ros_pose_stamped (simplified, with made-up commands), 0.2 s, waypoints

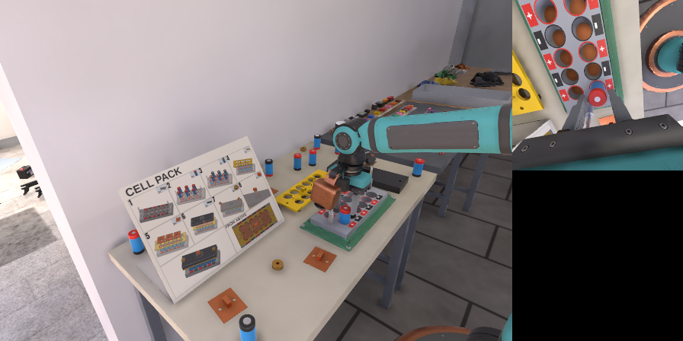R 477 -120 87, 0 0 -100, -98 18 0, 40. Base. Camera 284 624 605, 50 -73 -46, -84 -54 -5
pose: {position: {x: 0.4773, y: -0.1204, z: 0.0870}, orientation: {x: 0.640, y: -0.768, z: -0.001, w: 0.002}}
gripper: {position: 0.0399}
base: {forward: 0.0000, left: 0.0000, turn_left: 0.000}

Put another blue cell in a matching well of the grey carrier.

pose: {position: {x: 0.4813, y: -0.1212, z: 0.1450}, orientation: {x: 0.640, y: -0.768, z: -0.001, w: 0.002}}
gripper: {position: 0.0519}
